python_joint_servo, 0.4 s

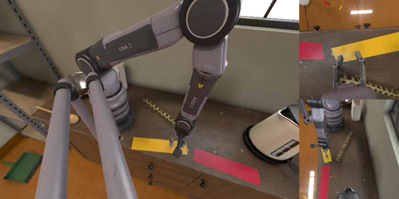R joints 52 56 125 2 -1 64, 210 -267 34, 0 0 -100, -88 47 0, 36. Camera 12 -427 566, 27 62 -73, 92 -40 0
arm.servo_j([0.903, 0.983, 2.181, 0.031, -0.024, 1.124])
arm.gripper.move(0.036)

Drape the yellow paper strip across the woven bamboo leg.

arm.servo_j([0.916, 1.027, 2.158, -0.096, -0.049, 1.258])
arm.gripper.move(0.035)
